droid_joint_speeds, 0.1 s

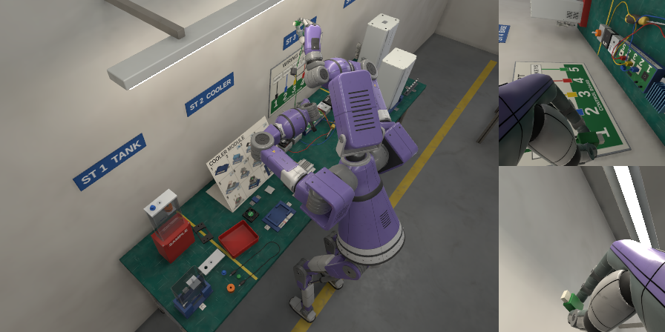R joints 140 29 -75 109 -10 -102 74, 515 -128 793, 93 -37 0, -8 -19 98, 4, tips 16 33 124, 16 60 126, 7 45 63, -10 43 57. L joints 112 4 -89 98 38 -66 11, 525 -180 313, 72 15 -68, -20 98 1, 4, tips 17 -32 124, 17 -58 126, 6 -45 62, -10 -43 55. Torso joints 464. Base. Camera -295 815 1454, 48 -41 -78, -65 -76 -1

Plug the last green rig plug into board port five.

[-0.01, 0.04, 0.01, 0.02, 0.00, 0.02, 0.01, 1.00, 0.000, 0.000, 0.000, 0.000, 0.000, 0.000, 0.000, 0.000, 0.000, 0.000, 0.000, 0.000, 0.00, -0.04, -0.01, -0.05, 0.01, 0.01, -0.01, 1.00, 0.000, 0.000, 0.000, 0.000, 0.000, 0.000, 0.000, 0.000, 0.000, 0.000, 0.000, 0.000, 0.000, 0.035, -0.176, -0.07]
